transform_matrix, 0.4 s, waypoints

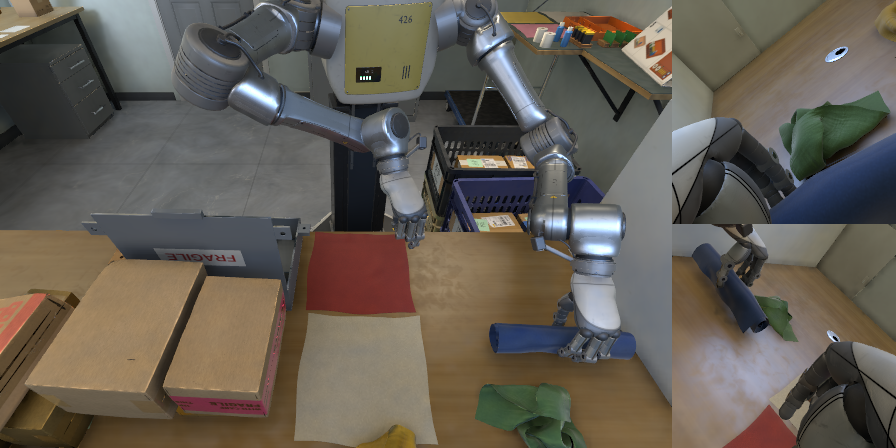R 548 -42 134, 0 0 -100, 98 18 0, 23, tips 14 23 134, 16 78 135, 7 47 80, -11 43 71. L 809 200 60, 8 -2 -100, -97 23 -8, 41, tips 12 -8 134, 25 -65 136, 7 -66 136, -12 -66 132. Base. Camera 1056 -273 682, -72 10 -69, 15 99 -1
right matrix: -0.178 0.984 -0.001 0.548 0.984 0.178 0.002 -0.042 0.002 0.000 -1.000 0.134; gripper: 0.023; thumb: 0.014 0.023 0.134; index: 0.016 0.078 0.135; middle: 0.007 0.047 0.080; ring: -0.011 0.043 0.071
left matrix: -0.228 -0.971 0.079 0.809 -0.974 0.227 -0.018 0.200 -0.001 -0.081 -0.997 0.060; gripper: 0.041; thumb: 0.012 -0.008 0.134; index: 0.025 -0.065 0.136; middle: 0.007 -0.066 0.136; ring: -0.012 -0.066 0.132
base: 0.000 0.000 0.000

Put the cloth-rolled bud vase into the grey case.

right matrix: -0.178 0.984 0.000 0.548 0.984 0.178 0.002 -0.042 0.002 0.000 -1.000 0.134; thumb: 0.014 0.022 0.134; index: 0.016 0.079 0.135
left matrix: -0.201 -0.961 0.191 0.786 -0.980 0.197 -0.040 0.195 0.001 -0.195 -0.981 0.093; gripper: 0.027; thumb: 0.014 -0.039 0.130; index: 0.023 -0.051 0.131; middle: 0.006 -0.057 0.132; ring: -0.012 -0.060 0.130
